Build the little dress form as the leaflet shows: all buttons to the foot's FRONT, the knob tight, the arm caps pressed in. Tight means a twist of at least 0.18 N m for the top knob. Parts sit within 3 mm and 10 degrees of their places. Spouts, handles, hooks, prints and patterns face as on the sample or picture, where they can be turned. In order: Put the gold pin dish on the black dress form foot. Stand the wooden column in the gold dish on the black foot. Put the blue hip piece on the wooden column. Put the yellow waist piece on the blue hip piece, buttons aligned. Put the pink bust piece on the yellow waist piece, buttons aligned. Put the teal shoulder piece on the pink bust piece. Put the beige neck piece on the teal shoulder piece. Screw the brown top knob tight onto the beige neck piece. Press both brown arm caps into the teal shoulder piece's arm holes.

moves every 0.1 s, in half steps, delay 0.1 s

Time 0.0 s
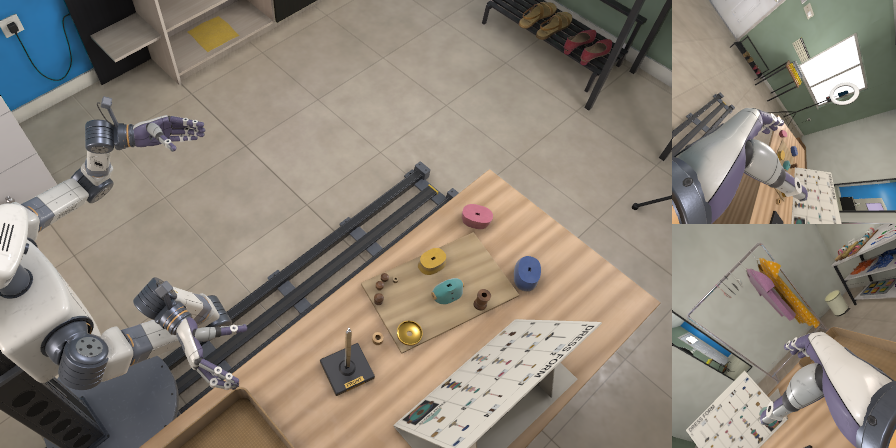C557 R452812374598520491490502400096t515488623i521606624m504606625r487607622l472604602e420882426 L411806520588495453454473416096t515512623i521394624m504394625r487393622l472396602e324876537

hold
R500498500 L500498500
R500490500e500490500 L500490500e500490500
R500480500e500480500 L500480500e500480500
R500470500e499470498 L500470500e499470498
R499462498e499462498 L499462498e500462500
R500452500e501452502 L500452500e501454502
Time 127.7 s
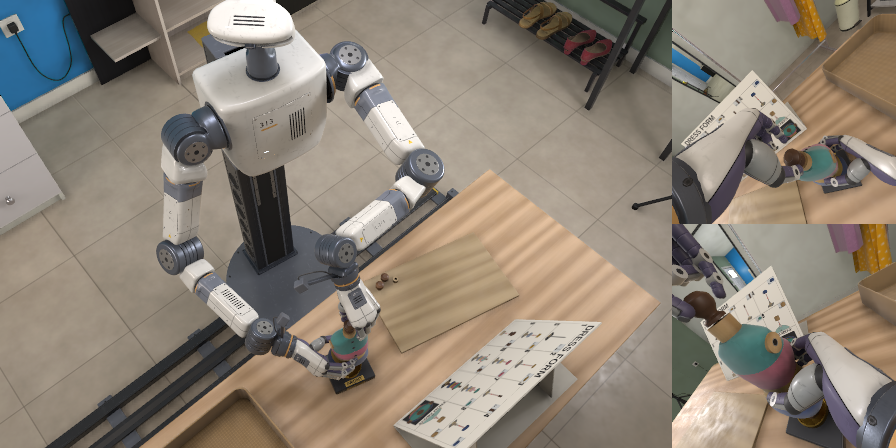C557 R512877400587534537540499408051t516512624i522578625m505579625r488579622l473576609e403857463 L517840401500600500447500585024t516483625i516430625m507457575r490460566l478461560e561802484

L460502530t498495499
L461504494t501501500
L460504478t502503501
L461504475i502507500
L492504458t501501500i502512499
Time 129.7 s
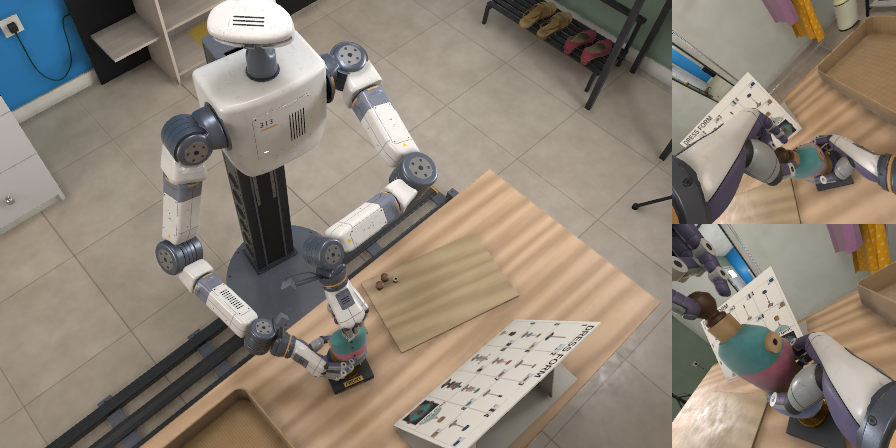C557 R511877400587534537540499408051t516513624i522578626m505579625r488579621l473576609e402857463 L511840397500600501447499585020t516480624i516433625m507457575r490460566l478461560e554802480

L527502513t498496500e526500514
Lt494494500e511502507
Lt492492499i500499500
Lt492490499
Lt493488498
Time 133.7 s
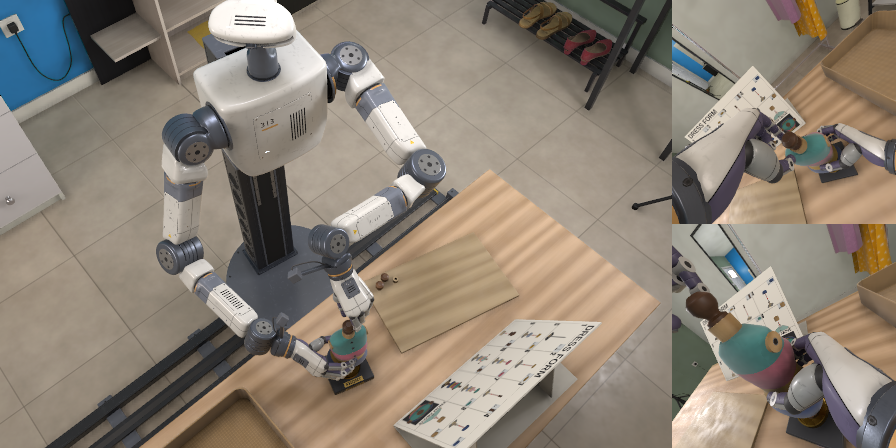C557 R511877400586534537540499408051t516513624i522578626m505580625r488580622l473576609e402857463 L510840405500600500447500584019t516472623i513420626m507457575r490460566l478461560e557803482

L509502447i503514499
L537502450i502511499
R501512502 L542502485i500501500
R501514502 L533502510t499498500i499497500
L524502511t495495500i499496500
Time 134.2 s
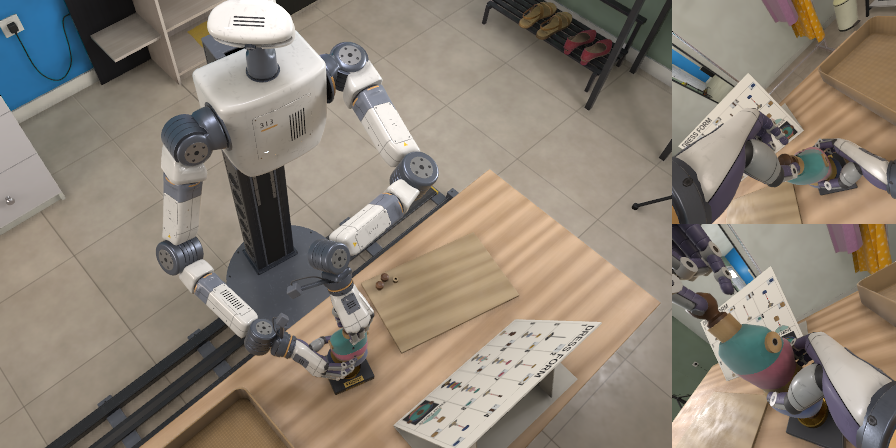C557 R511877400587533537540499408051t516513624i522578626m505580625r488580622l473576609e403857463 L513840398499600500448499585022t521482625i516433625m507457575r490460566l478461560e556802481

Lt492494500
L511504498t490493499
Lt488493499
L510504501t487492498
L502506511t487491498
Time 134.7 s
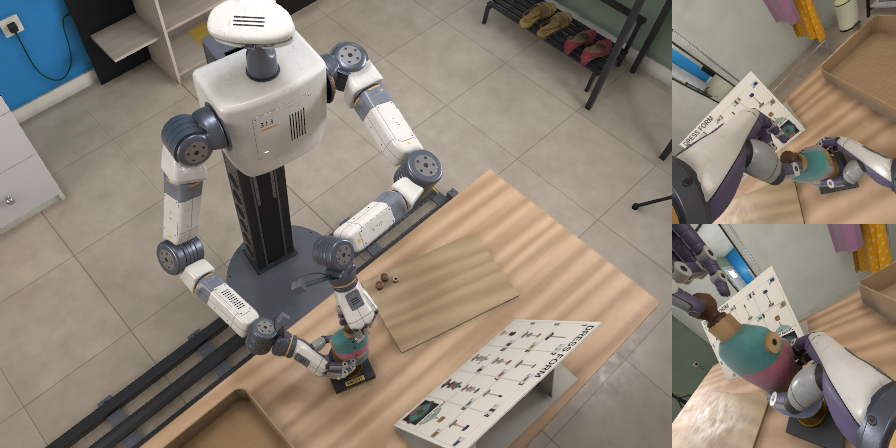C557 R512877401587533537540499408051t516513624i522579626m505580625r488580622l473576609e403858463 L514840399499600500447499585022t521480625i515430625m507457575r490460566l478461560e557802482

L496506519t487491497
L498506515t488492498
hold
Lt498498499
Lt501500500
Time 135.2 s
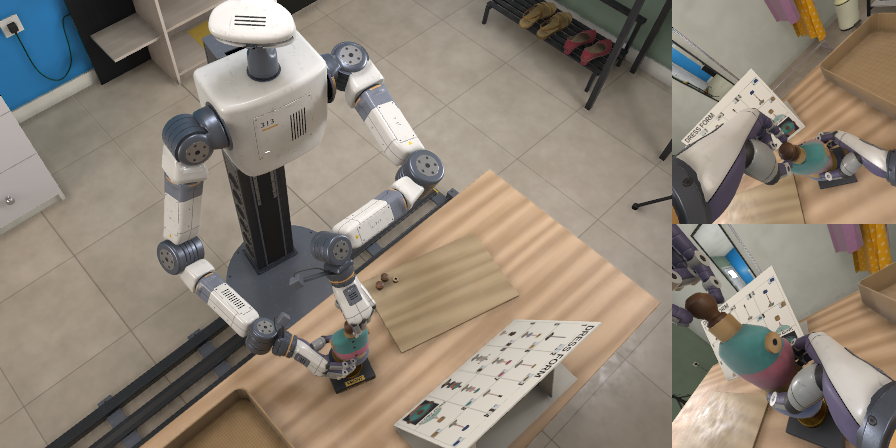C557 R512877401587533537540499408051t516513624i522578626m505580625r488580622l473576609e403858463 L513841402500600500447500585014t507472623i515430625m507457575r490460566l478461560e558803483

Lt503501500
Lt504502501
Lt505502501
L500502496t505502501
Lt504502501
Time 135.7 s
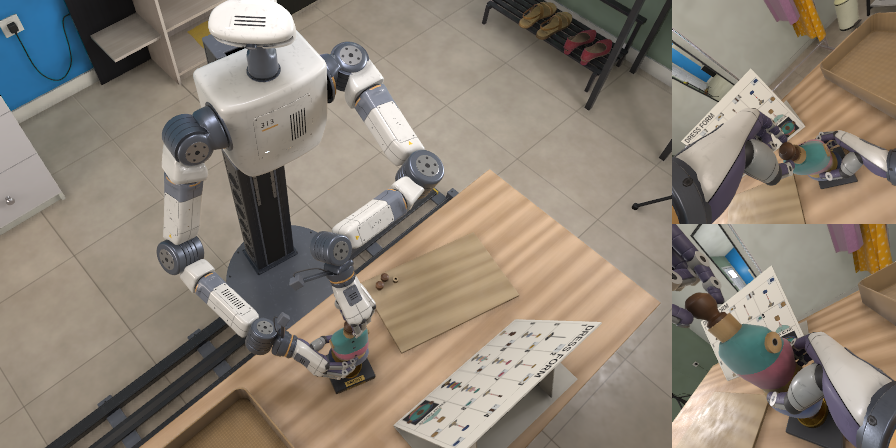C557 R512877401587533537540499408051t516513624i522578626m505580625r488580622l473576609e403858463 L513841402500600500447500585017t513475624i515430625m507457575r490460566l478461560e558803483

L500502496
Lt501501500
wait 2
L502502499t500495500i500504500
hold
Li500504500
Lt500501500i500505500
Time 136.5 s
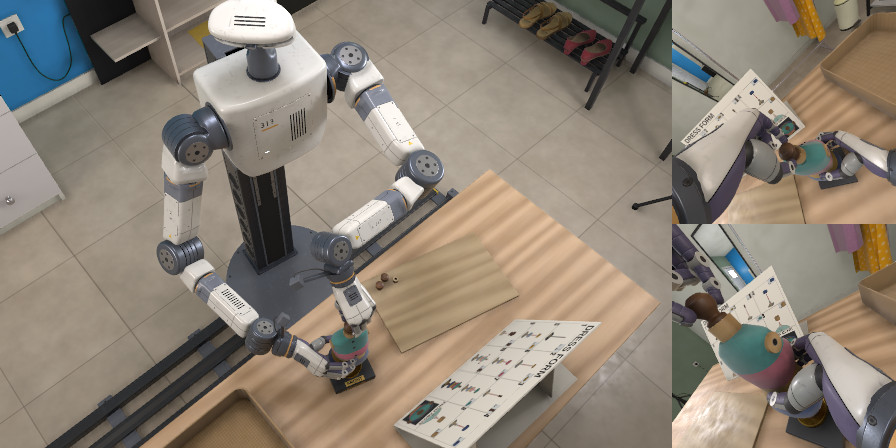C557 R512877401587533537540499408051t516513624i522578626m505580625r488580622l473576609e403857463 L513841402500600500447500585014t515474625i515432625m507457575r490460566l478461560e558803483

Lt501484496i502515496m500500498r500500499l501500499
Lt503467487i505530487m500500497r500500497l501500497
Lt506455478i508540478m500500497
Lm500500497r500500497l501500497
Lt505456478i507540478m500500497r500500497
L503502498500516500500m500500497l501500498e513494506
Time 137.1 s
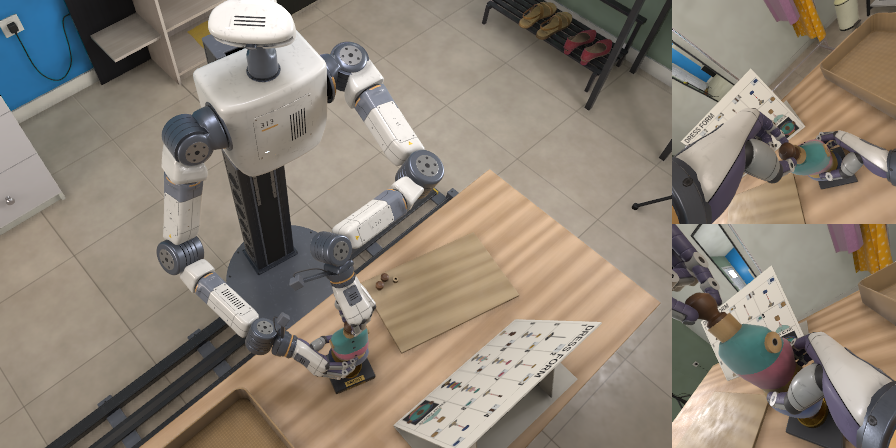C557 R512877401587533537540499408051t516513624i522578626m505580625r488580622l473576609e403857463 L513841402500600500447500585011t515472624i515435625m507456570r490460562l479461556e558803483

L503502498500546500500m500500497r500500497l500500498
L503502498500568500500
L502502496500578500500m500500497r500499497l500500498
L502502496500578500500e539494527
L502502496500578500500m500500497r500499498l500499498
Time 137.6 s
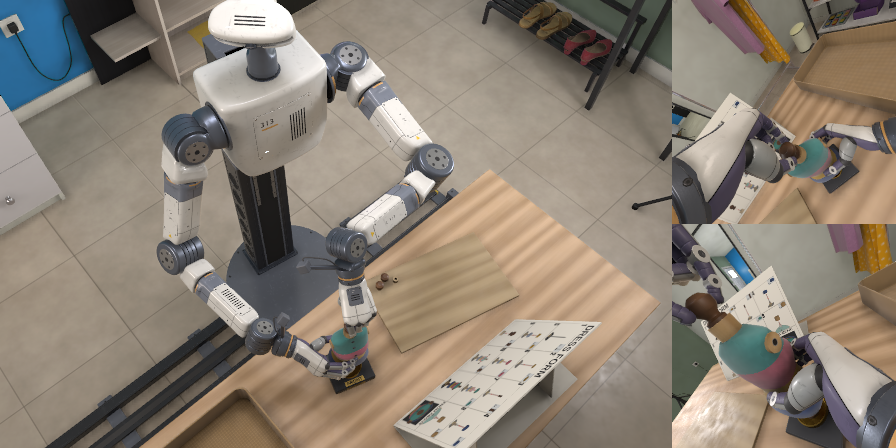C557 R512877400587534537540499408051t516513624i522578626m505580625r488580622l473576609e403857463 L513841402500600500493500600011t517471624i515435625m507456566r490459558l479461553e567802489

Rt497537490i499482496m500487496l499498500 L501502497498580501500
L500502496499580503500
L500502496501578502500t501458478i509541477m500499499r500499499l500499499
L500502496500578500500
L500502496500578500500
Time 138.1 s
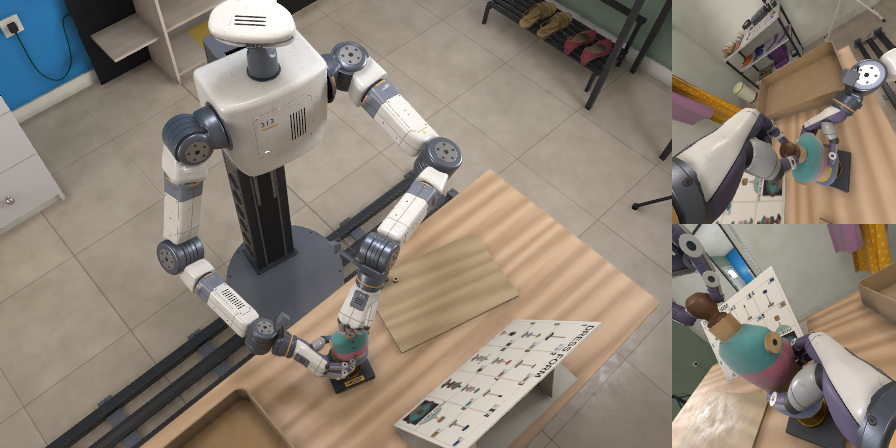C557 R512878400587534537540499408051t516513624i522578625m505580625r489580622l473576609e403857463 L513841402500600501559499581010t520470624i515434625m507456563r490458556l478459551e568801490

L498502497500578500500t499459479r499499499
L498502497500580500500
L498502497500580500500
L498502497501562502500t497459479r500499500l500499500
L498502497500532500500i509542476
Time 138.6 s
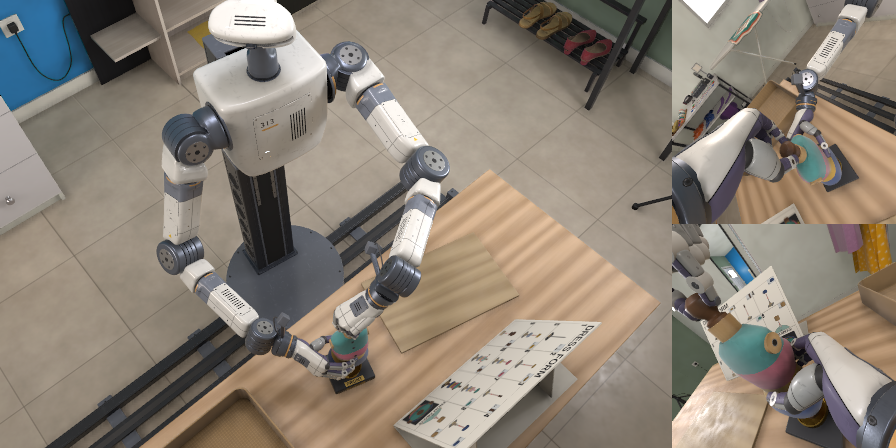C557 R512878400587534537540499408051t516513624i522578625m505579625r489579622l473576609e403857463 L513841401500600500597500525010t520470624i515434625m507455563r490457556l478459551e556800481

L499502498
hold
hold
L500502500500488500500t496478492i504524491
Rt496537490r499496500l500498500 L499502503500476500500t500501500i500501500e531504518
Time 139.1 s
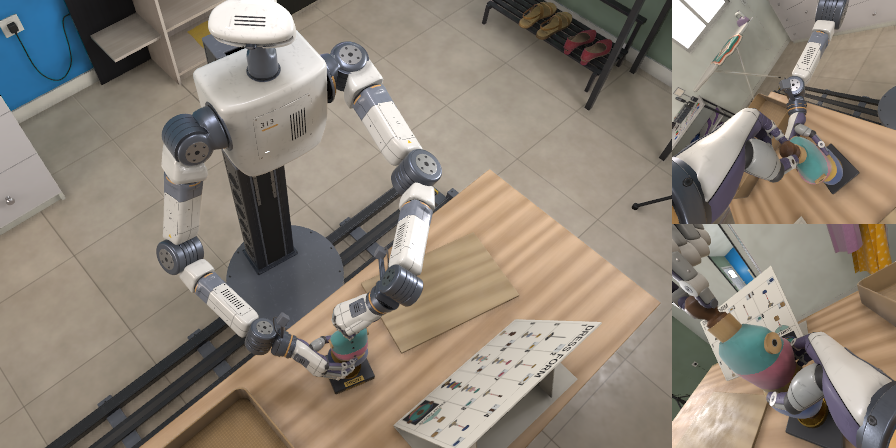C557 R512878400587534537540499408051t516513624i522578625m505579625r489579622l473575609e403857463 L513841401500600500598500519010t520470624i515434625m507455563r490457556l478458551e556800481

L499502503500480500500t500502500i500498500
Lt501503500i500496500
Lt500507500i500494500m500501503r500501502l500501501
Lt498507500i500494500m500500506r500500504l501502504
Lt497504500i500499500m500501507r500501505l501501503
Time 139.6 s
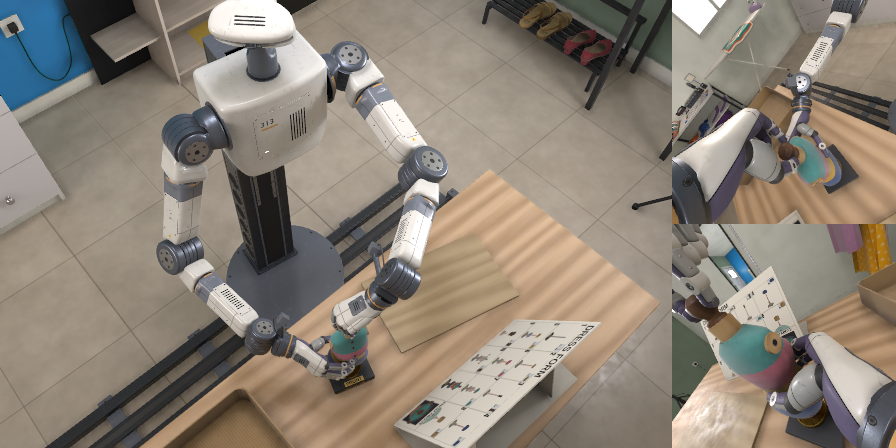C557 R512878400587534537540499408051t516513624i522578625m505579625r488579622l473575609e403857463 L512841402500600500596500529020t519477624i515428625m507456565r490457557l478458552e559800483

Lt497501500m499500506r500503505l501502505
Lt498499500m499500505r500503504l500500503
L503502498m500500502r500502503l500500502
Lm500500502r500500502l500500502
L502502496t499500500r500500502
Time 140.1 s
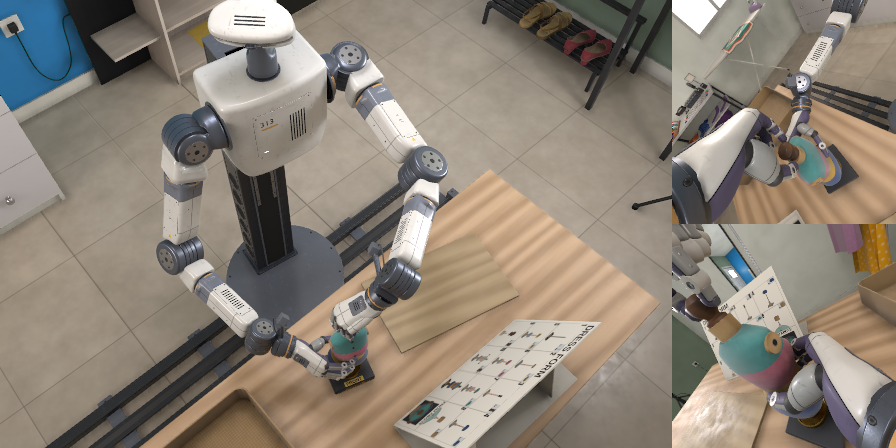C557 R511878400586534537540499408051t516513624i522578625m505579625r488579622l473575609e403857463 L513841402500600500596500529021t516479624i515428625m506457573r490461564l478460557e560800483

hold
L501500497r500499501
Ll501500501
L501502497500482500500
L501502497500454500500l501501501
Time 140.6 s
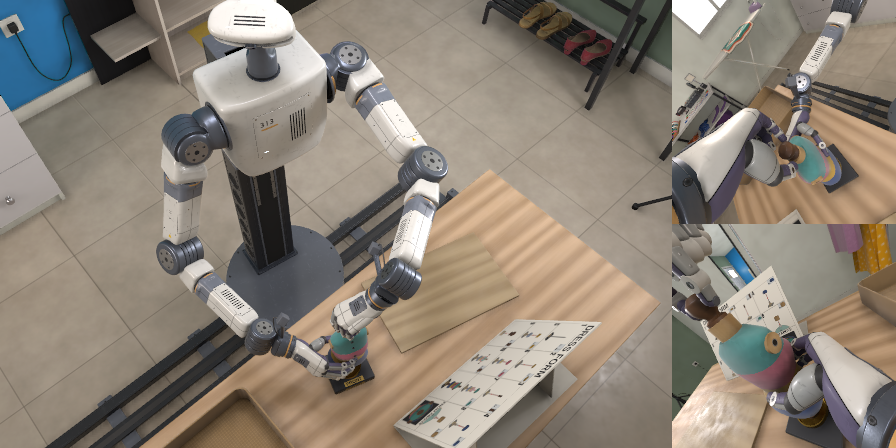C557 R511878400586534537540499408051t516513624i522578625m505579625r488579622l473575609e403857463 L513841402500600500595500530021t515479624i515428625m506457574r490460566l479460559e560800484

L502502499501432502500
L503500498501424502500
L501502497501440502500
L498502497500470500500
Rt495537491m499487498r501496500l501498500 L499502498500492500500
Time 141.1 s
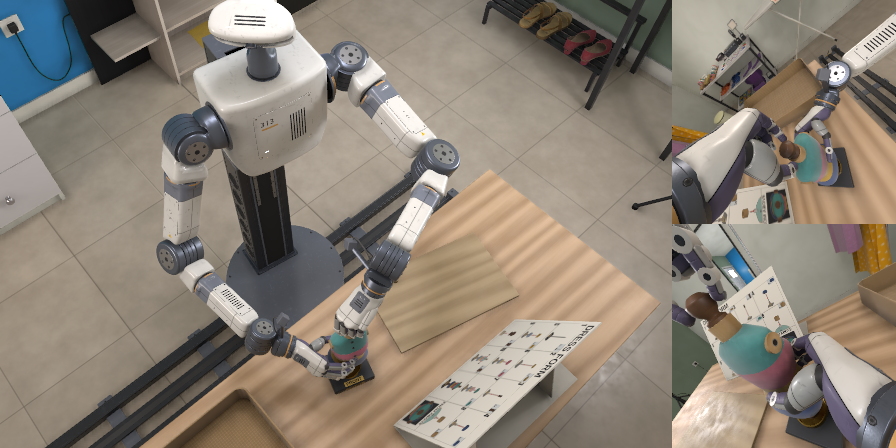C557 R511878400586534537540499408051t516513624i522578625m505579625r488579622l473575609e403857463 L513841402500600500567500575021t515479624i515428625m506457574r490460566l479461560e569801490

hold
hold
hold
hold
L500502496t500495500i500505500
hold
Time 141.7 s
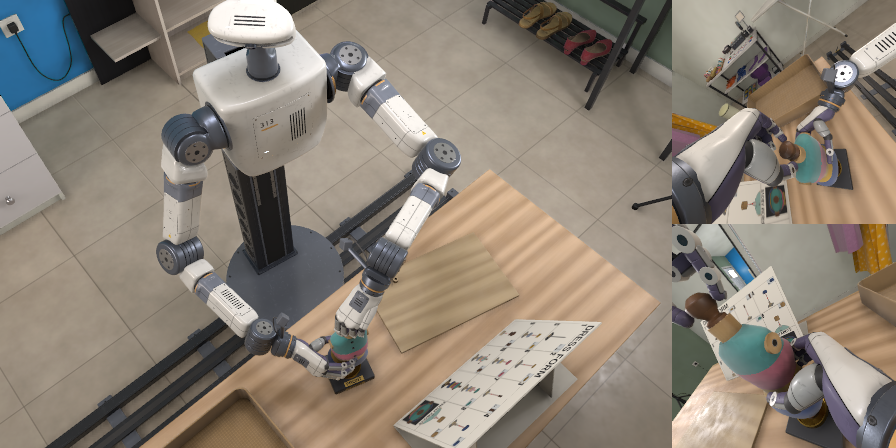C557 R511877400586534537540499408051t516512625i522578625m504579625r488579622l473575609e403857463 L513841402500600500566500575020t515478624i515429625m506457574r490460566l479461560e569801490

L498502497i500505500
Lt500496500i500505500
Lt500496500i500505500
L501502497t500492498i501508498l500500499
Lt502476492i504524491m500500498r500500498l500500498
Lt505461482i508538481m500500497r500500497l500500497
Lt505458479i508540478m500500497r500500497l501500497
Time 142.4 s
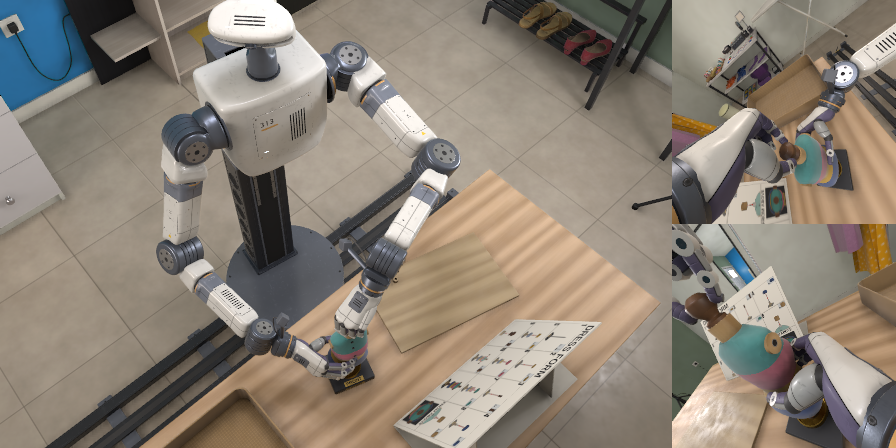C557 R511877400586534537540499408051t516512625i522578625m504579625r488579622l473575609e403857463 L513841402500600500566500575011t515472624i515435625m506457573r490460565l479461558e568801490

Lt506457478i509541477m500500497r500500497
Lt505458478m500500497r500500497l501499497
L499502498i509542477m500500497r500500497
Lm500500497r500500497l500500498
L498502497t505459479m500500497r500499497l500500498
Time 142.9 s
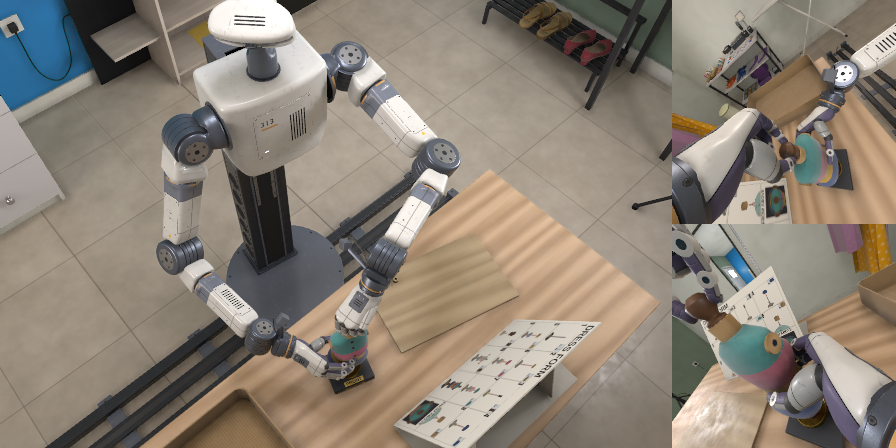C557 R511877400586534537540499408051t516512625i522578625m504579625r488579622l473575609e403857463 L513841402500600500566500575010t515470624i515434625m506456568r490460560l479460554e569801490

hold
Lm500500497r500499498l500499498
hold
L498502497502514499500
L498502497502542499500m500499499r499499499l500499499
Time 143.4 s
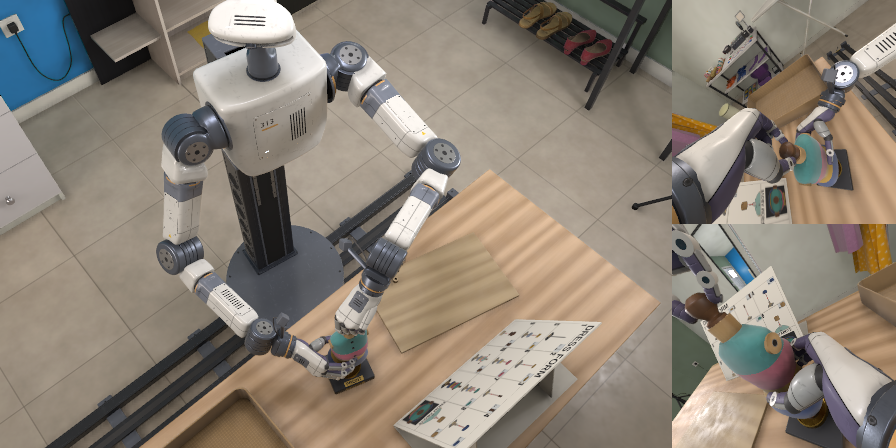C557 R511877400586534537540499408051t516512625i522578625m504579625r488579622l473575609e403857463 L513841402500600500568500573010t516471624i515435625m506456563r490459557l479460551e568801489

L498502497500562500500
L498502497500570500500
L497502499501572502500
L496502500503572501500
L496504500502572499500t498459479i509542476r500499500e432464453
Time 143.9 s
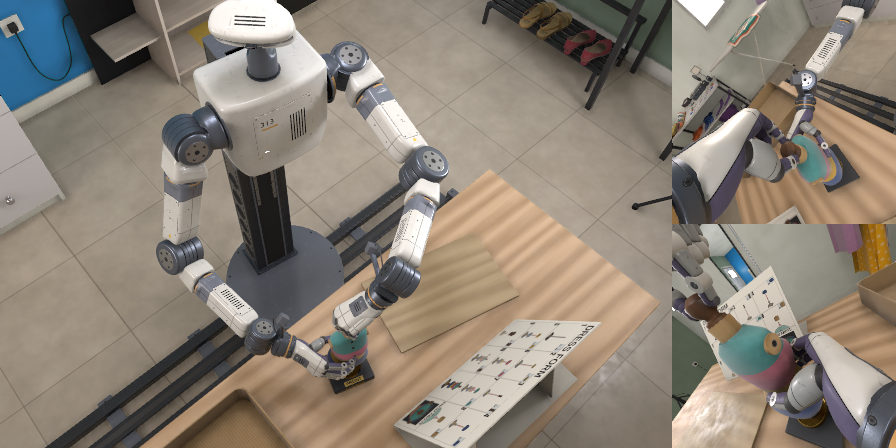C557 R511877400587534537540499408051t516512625i522578625m504579625r488579622l473575609e402857463 L513841401500600500597500524010t522470624i515435625m507455563r490458556l478459551e557800481

R500512500 L496504500502572499500e421444451
Rt494538490i499484497m501488497r500496499l499499500 L497502499500558500500
R500512500 L497502499501530502500t496459479i509542476
hold
L498502501502504499500t493459479
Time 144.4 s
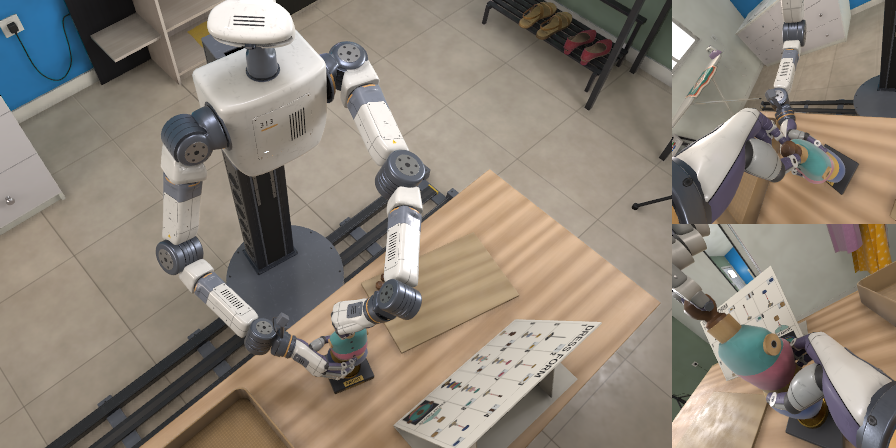C557 R511877400587534537540500408051t516512625i522577625m505579625r488578621l472575609e402857463 L512841401500600500599500487010t524470624i515435625m507455563r490457556l478459551e544792474

L498502501
L498502501500500500500t498469487i507534484
L499502503500488500500t497488497i502512497e535496514
L500502504501476502500t500501500i500499500
L502502506501480502500t500502500i500496500
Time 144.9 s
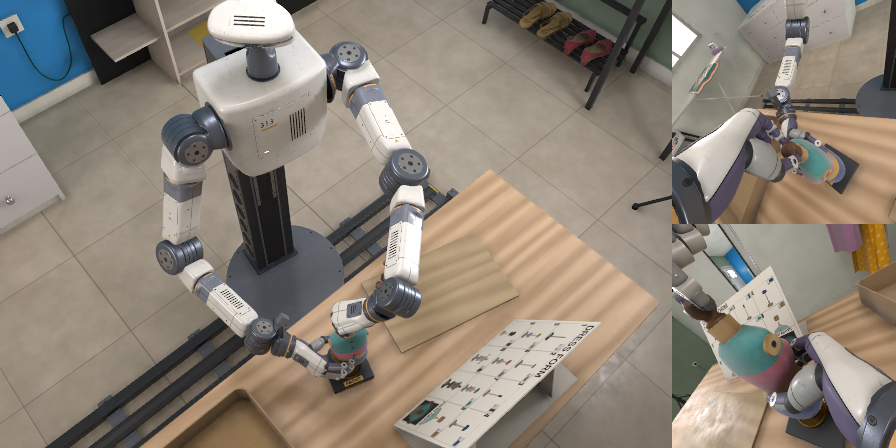C557 R511877400587534537540500408051t516512625i522577625m505579625r488578621l473575609e402857463 L512841401501600499600499496013t523473624i515434625m507455563r490457556l478459551e549791476

Lt501503499i500495500e520496506
Lt497507500i500492500m500501505r500501502l500500503
Lt494506500i500496500m500502507r500502506l500501503
Lt493503500i500499500m500501508r500502506l501502506
Lm500500506r500500502l500501504
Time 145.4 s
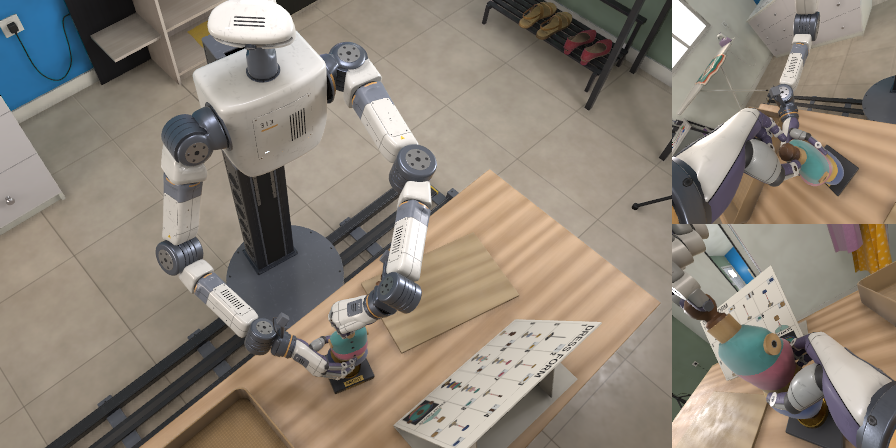C557 R511877400586534537540500408051t516512625i522578625m505579625r488579621l472575609e402857463 L512841402500600500600500499022t518479624i515427625m507457570r490459561l478460555e552791477

Lm500499504r500501503l500500503
Lt499500500r500501503l500500502
L502502499
Rl501499500 Lm500500501r500500502
Ll501500501
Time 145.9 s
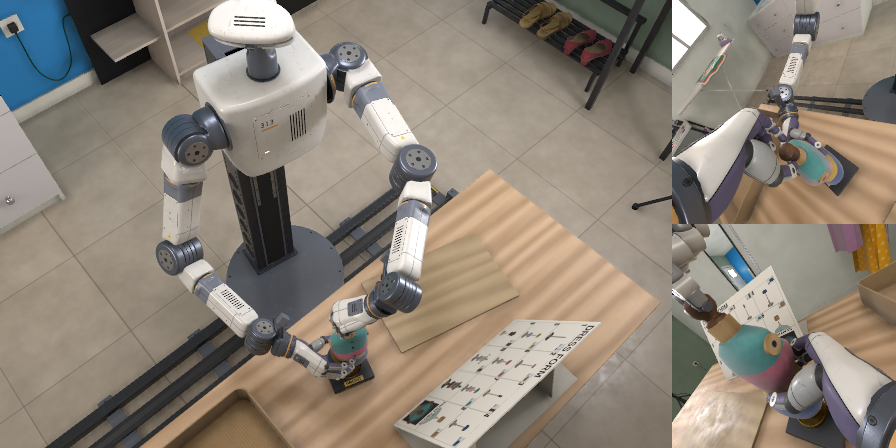C557 R511877400586534537540500408051t516512625i522578625m505579625r488579621l473575609e402857463 L512841402500600500600500499022t516479624i515428625m507457574r490460565l478460558e552791477

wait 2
R500510500t496520497i500492499m500494499r500498500 L501498497t499503500i500497500
R500506500t500499500i500499500m500499500r500499500l499500500 L501494497
R498504501t500498500i500502500m500502500r500502500l500502500 L501492497
R497500499t499496500i500504500m500504500r500504500l500504500 L502492499
R481494493t499491499i500510500m500510500r500511500l500513500 L500484500
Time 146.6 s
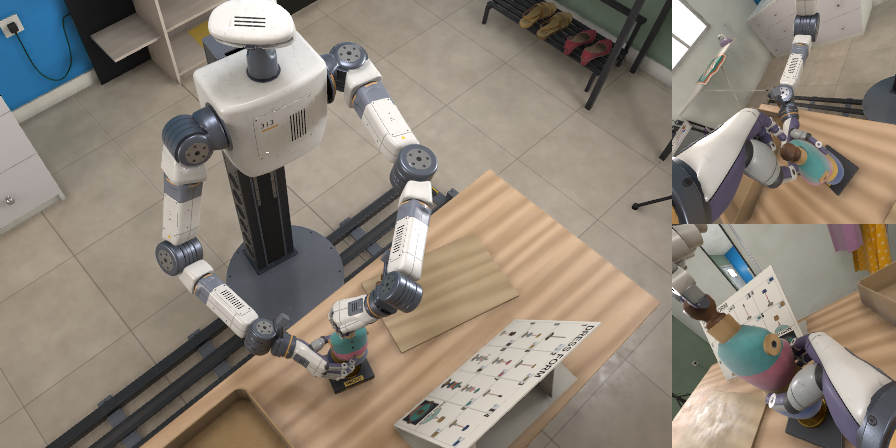C557 R511878400586534538540500408056t517509625i522580625m505581625r488580621l473576609e402857462 L512840402500600500600500499026t515482624i515425625m507457574r490460566l479460559e552790477

R463490486t499485499i499517500m499517500r500516500l500518498 L500476500
R443486477t499490500i499513500m499512500r499512500l500513498 L500468500
R434484471t499496500i499506500m499505500 L500464500
R441484474t500501500l500503499 L500466500e503474501
R457490480t500502500 L500476500e503472501
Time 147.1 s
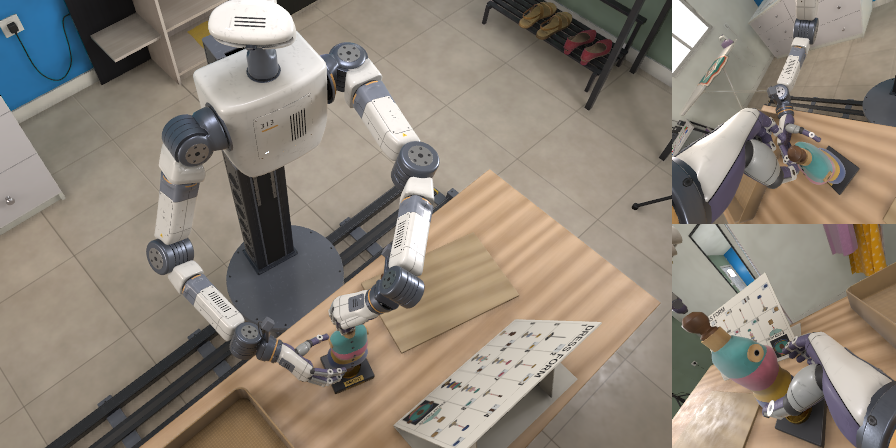C557 R499875395586534537540500408085t515496624i521596626m504596625r487596622l473595607e394854462 L512832402500600500600500499026t515482624i515425625m507457574r490460566l479460559e553786477

R476494489 L500488500
hold
L500500500
hold
hold
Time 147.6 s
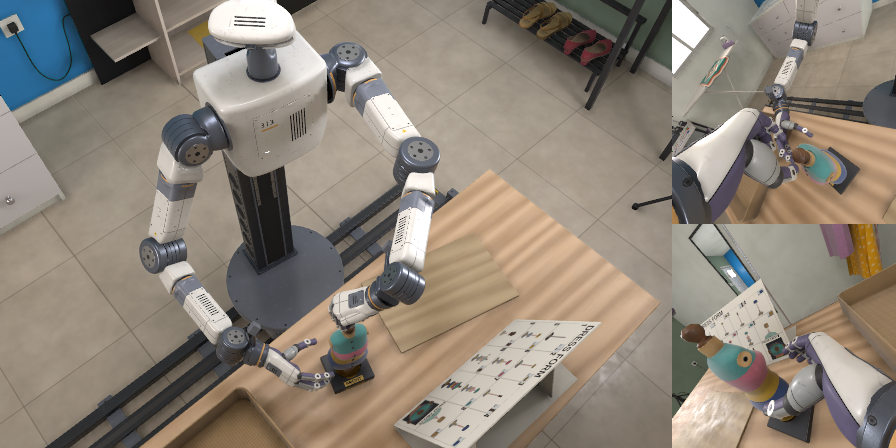C557 R495874393586534538540500408083t515498624i521596626m504596625r487596622l473596607e392854462 L512830402500600500600500499026t515482624i515425625m507457574r490460566l479460559e553783477

Rl499501500 L500500500
hold
Rt500499500i499501500m500494499r500499500
Rt500496500i498505500m500473492r500482498l501492503
Rt500493500i496508499m501454470r501454481l503469502
Rt500492499i495507498m502459455r502449456l507445482
Rm502479461r503469451l506454456
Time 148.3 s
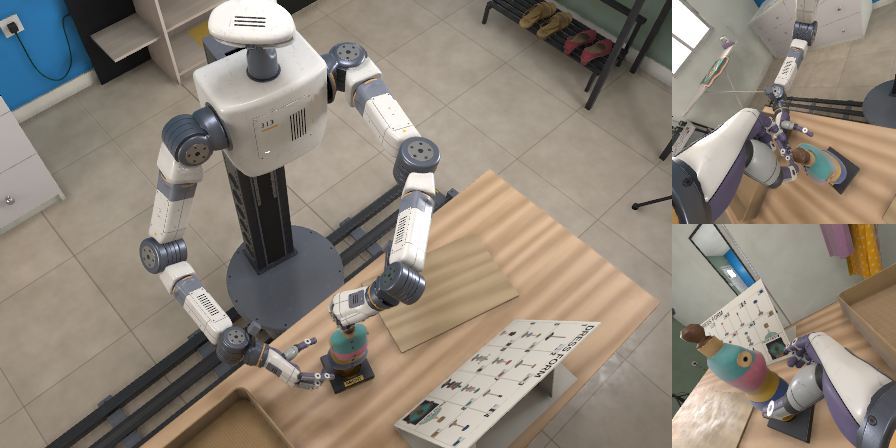C557 R495874393586534538540500408073t515491624i518603625m505555605r488559610l475573610e392854462 L512830402500600500600500499026t515482624i515425625m507457574r490460566l479460559e553783477

Rr501490470l502479454
Rr501499491l500498476
Rr500500498l500501492
R499500503t500505501i500491501m500500499r500501496l501501497
R493500523499498503500t500511501i500483501
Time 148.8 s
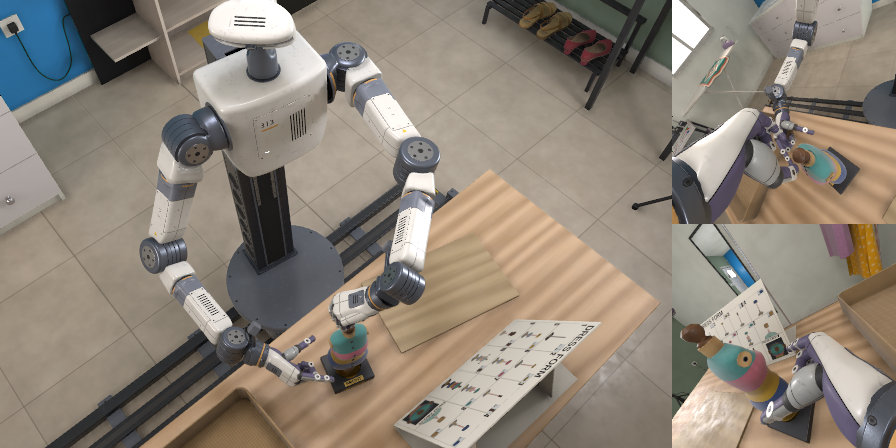C557 R495874393586534538540500408071t515488623i515605624m506544575r490540570l479538562e392854462 L512830402500600500600500499026t515482624i515425625m507457574r490460566l479460559e553783477

R488500548498496504500t500515501i500485501
R479500575497494507500t500512500i500487500
R475498594497492507500t500511500i500487500
R474498604495490508500t500512500i500488500
R476500608495490508500t500512500i500495500
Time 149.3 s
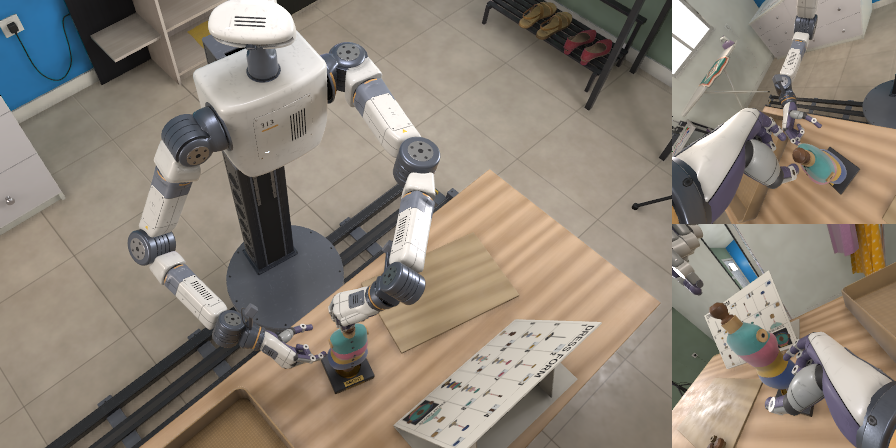C557 R490874411582539541544500410039t515508624i515580625m506544574r490541567l479539560e379851472 L512830402500600500600500499026t515482624i515425625m507457574r490460566l479460559e553783477

R479502608495490508500t500510500i500496500
R485504607496488509500t500505499i501491499m500500499r500500499l500500499
R490506608495486510500t500501500i500498500m500499500l500499500
R498508605493486511500t501507499i501493499m500500499l500500499
R516516604490484514500t502519496i502483496m500500497r500500497l500500498
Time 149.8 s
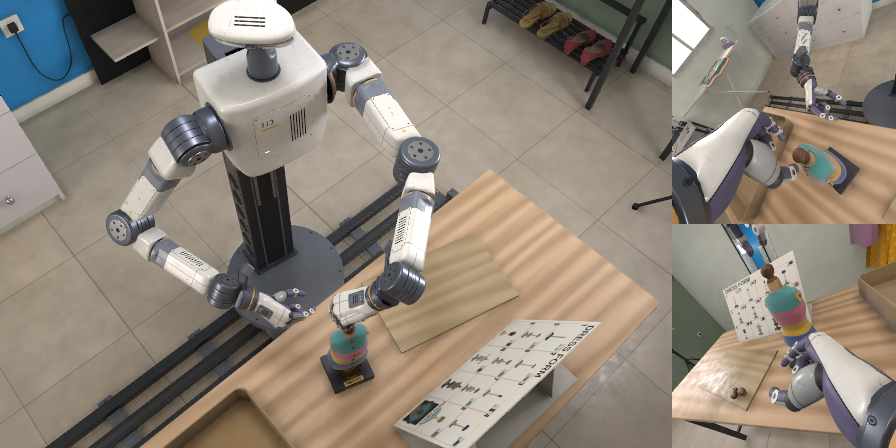C557 R485875439574548546553500415024t515519624i515572625m506543574r490540566l479539559e368846484 L512830402500600500600500499026t515482624i515425625m507457574r490460566l479460559e553783477

R541524595491482515500t500500501i500503500m500500501r500500501l500500501
R568532570489482516500t499493501m500500502r500500501l500500501
R588538541488482515500t499490502
R597540514488482515500
R602540497489484512500
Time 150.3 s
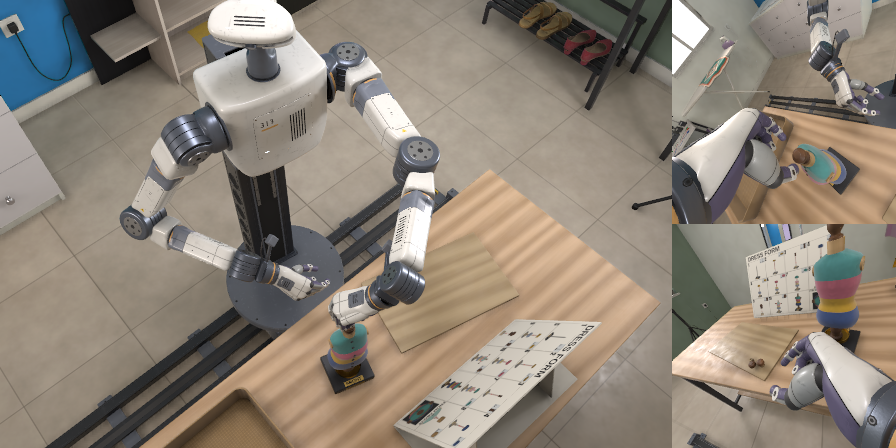C557 R500883458560562551565500424023t515520624i516573625m506543574r490540566l478539559e384857487 L512830402500600500600500499026t515482624i515425625m507457574r490460566l479460559e553783477

R604540484490486511500
R600540479492488510500
R597540481491490508500
R588544489491490508500
R564542504493492507500
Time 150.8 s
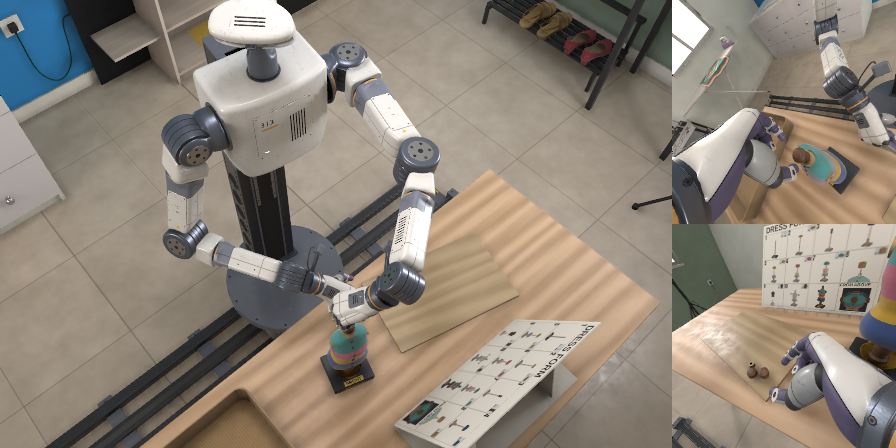C557 R526894454547571552574500433024t515520625i516574625m506543574r490540566l478539559e411863476 L512830402500600500600500499026t515482624i515425625m507457574r490460566l479460559e553783477

R537536514493494504500e532498480
R515520512e508498483
R502506503
hold
R500500500
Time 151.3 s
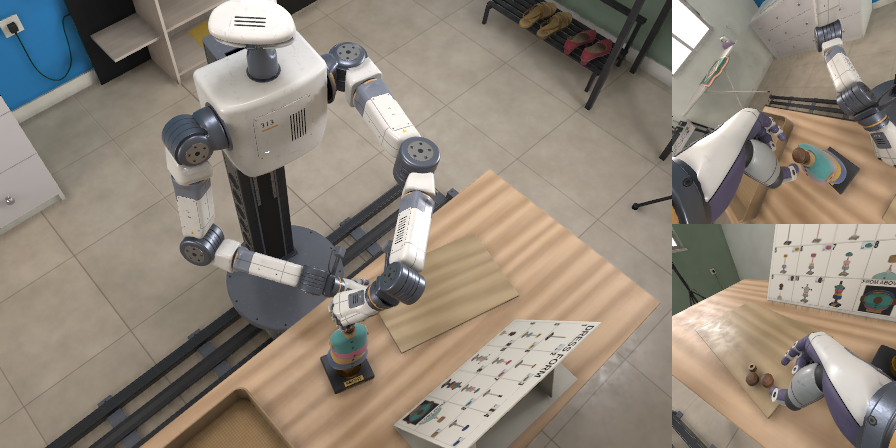C557 R533900456543574551577500436024t515520625i516574625m506543574r490540566l478539559e415863474 L512830402500600500600500499026t515482624i515425625m507457574r490460566l479460559e553784477

hold
R504506502e501498494
R509516511e503496486
R515526519e510498489
R518532521501500502500
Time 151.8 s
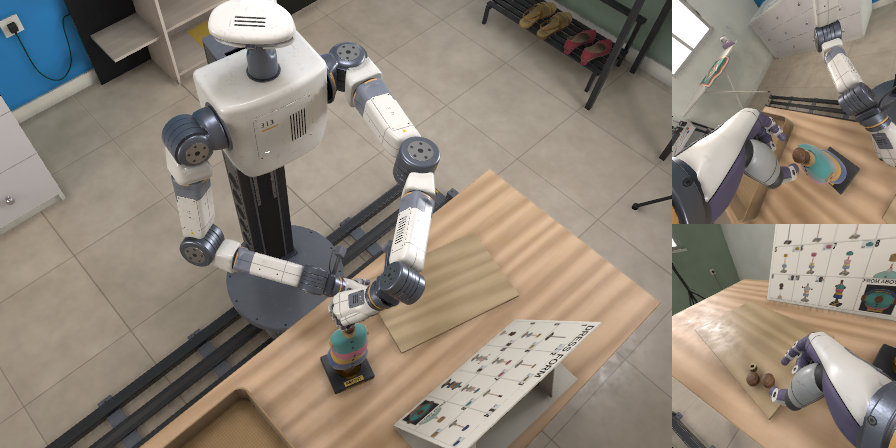C557 R534902457543574551577500436024t515520625i516574625m506543574r490540566l478539559e416862472 L512830402500600500600500499026t515482624i515425625m507457574r490460566l479460559e553783477

R518530521
R513524517
R508516512
hold
R500502500
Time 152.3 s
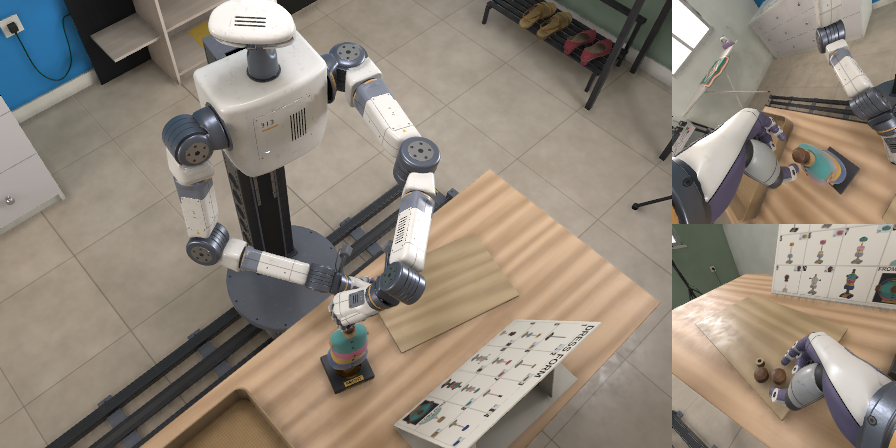C557 R538908462543574552577500436024t515520625i516574625m506543574r490540566l478539559e419863474 L512830402500600500600500499026t515482624i515425625m507457574r490460566l479460559e553784477

hold
hold
Rt500507500i499497501
hold
Rt500506500i500496500
Rt500505500i500493500
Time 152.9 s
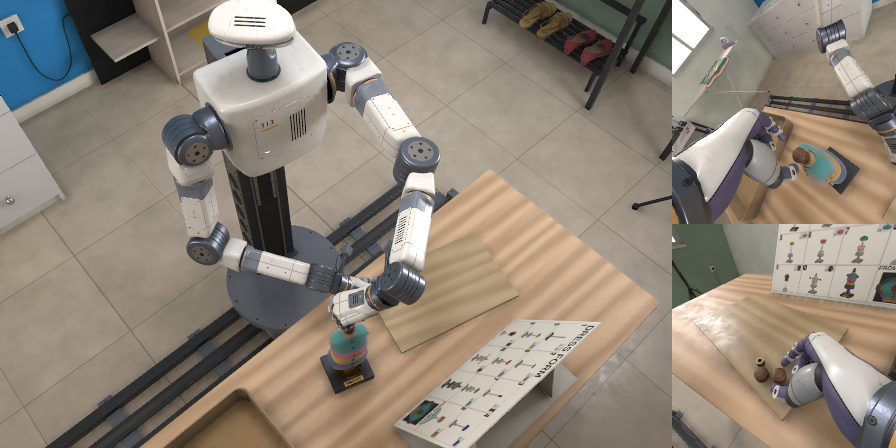C557 R538908462543574552577501436016t515526625i515571626m506543574r490540566l478539559e419863474 L512830402500600500600500499026t515482624i515425625m507457574r490460566l479460559e553784477

Rt500505500
Rt500505500i500494500
Rt500500499i501493500
Rt500505499i501494499
Rt501512496i502488496m500500498r500500498l500500498
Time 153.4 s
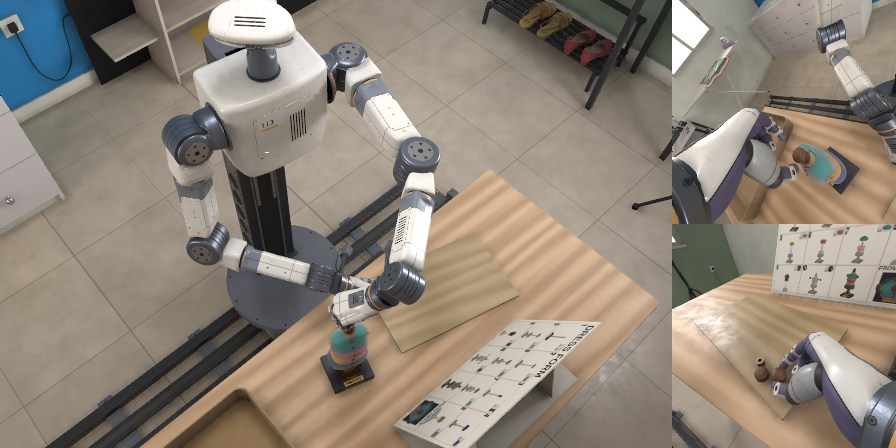C557 R538908462543574552577500436011t515528625i516564626m506543574r490540566l478539559e419863474 L512830402500600500600500499026t515482624i515425625m507457574r490460566l479460559e553784477

Rt502521494i502484494m500500497r500500497l501500497
Rt502521493i503483493m500500497r500500497
Ri503482494m500500497r500500497l501501497
Rm500500497r500500497
Rm500500497r500500497l500500498
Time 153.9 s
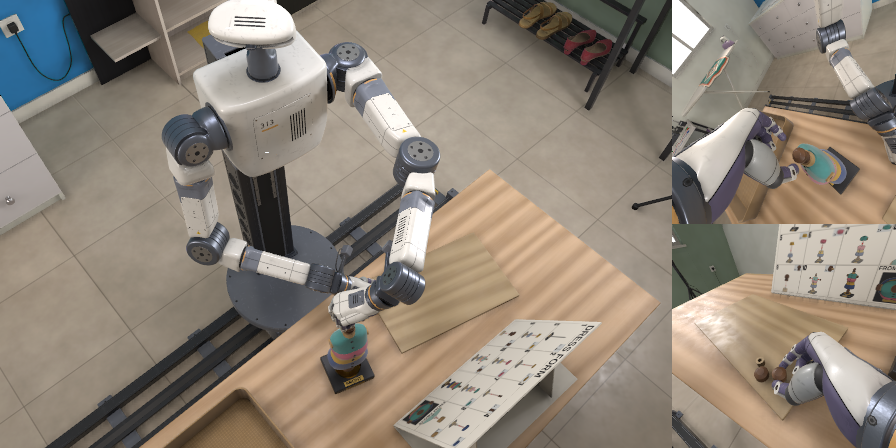C557 R538908462543574552577501436008t515531624i516564626m506544570r490540561l479540555e419863474 L512830402500600500600500499026t515482624i515425625m507457574r490460566l479460559e553784477

Rm500500497r500500497l500500498
R500492500 L504504507502494499500t500497500i500502500
R500476500t502518494m500500497r500501497l500501498 L511514521504482500500t501491499i501509499m500500498r500499499l500500499
R494460499502502499500 L521524537506472501500t500496500i500503500m499500500r500499500l500501500
R482450495507504496500m500500497l500501498 L526530545506466501500t500502500i500499500m500500501r500500501l500501501
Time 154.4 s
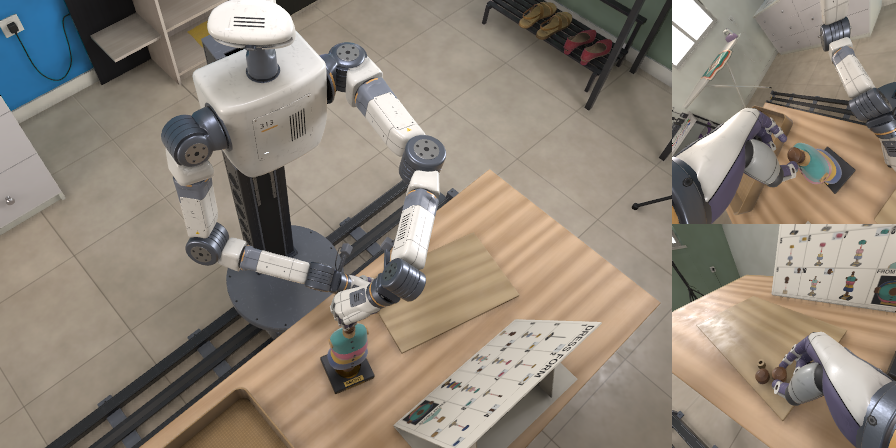C557 R537904461543574552576501435008t515531624i516564626m507544565r490541557l478541552e418863474 L514832406500600502599500510017t516476624i515430625m506457573r490460565l479461559e561785481

R463450490514510491500m500501498r500501499 L526532548507464503500t499504501r500500501
R443458484522514486500 L523532547507464503500e569510560
R429466481527518483500 L523534547507462503500
R426468476529520482500m500501499r499501499 L525532546507462503500
R430470476529520482500 L525534546507464503500
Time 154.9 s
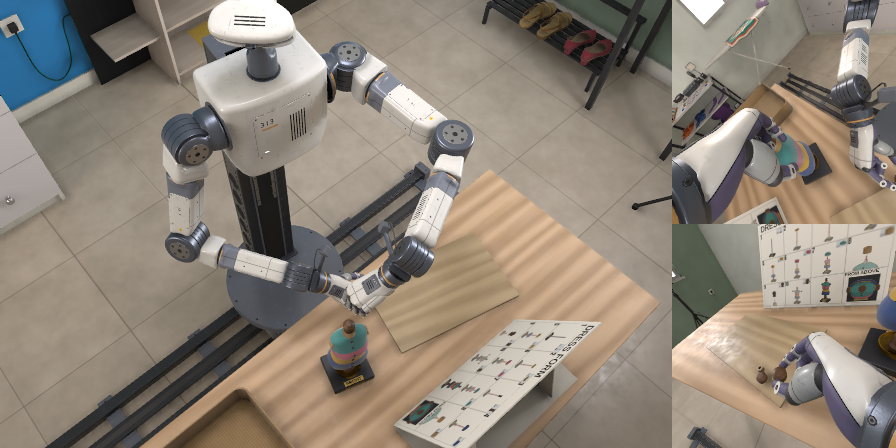C557 R523892457559557557567505426009t515531624i516564626m506545563r490542556l478541551e401861476 L521841418496600507590500543023t515480624i515427625m507457574r490460566l479461560e579789496

R435472475529518482500 L526534545505464504500
R437472471529518482500 L526536545505462504500
R439472470527520483500 L526536545505462504500e540500560
R442474468528520485500 L525536546506462506500e535494556
R445474466529518482500 L525536546506464506500
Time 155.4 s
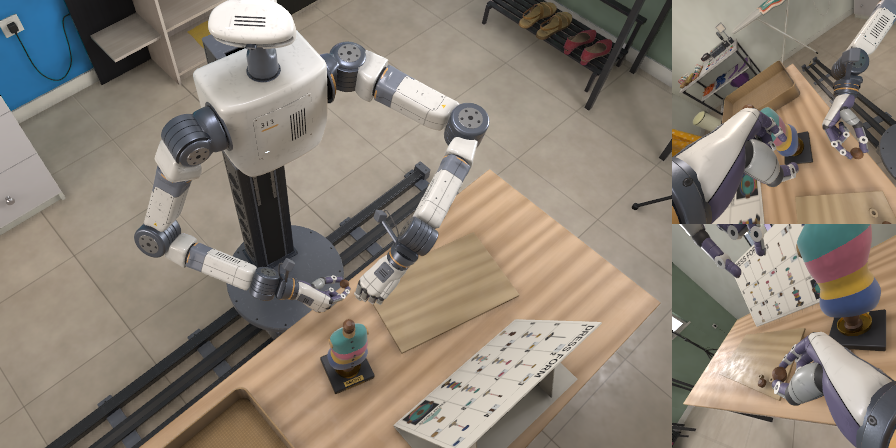C557 R507884450576532557555516418009t515531624i516564626m506546562r490542556l478541551e383855477 L527850430490599510571500571023t515480624i515427625m507457574r490460566l479461560e590790512

R450474463529518482500 L526536545505464504500
R453476459529520482500 L527540547505462504500
R456474457529520482500 L525540546504462507500
R458476453529520482500 L526542548504462507500
R462476448529520482500t503518494i502481493r500501500 L526544548503464505500
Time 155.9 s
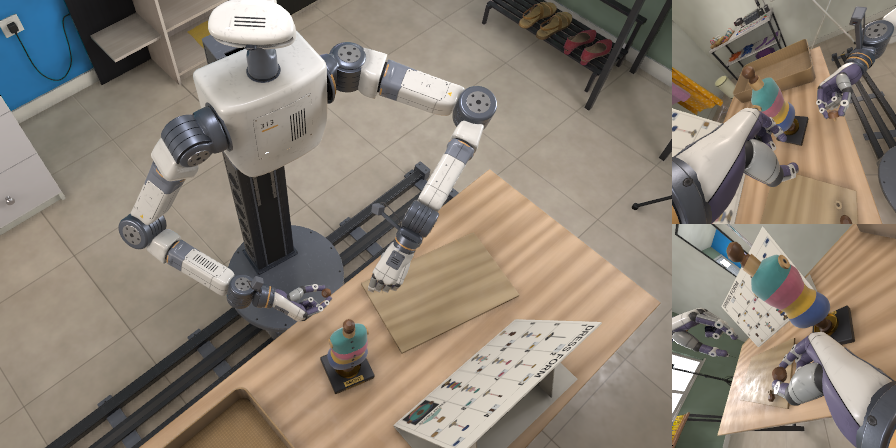C557 R495876438588506547543529415009t515531624i516564626m506546562r490542556l478541551e376852483 L534860443481598509543500590023t515480624i515427625m507457574r490460566l479461560e596791527

R466478443529520482500 L525544546502464506500
R470478441529520482500 L525544546502462506500
R473478439528518485500 L526546548502462506500
R475478435528518485500 L526548548502462506500
R478478431527520483500 L526546545502462506500
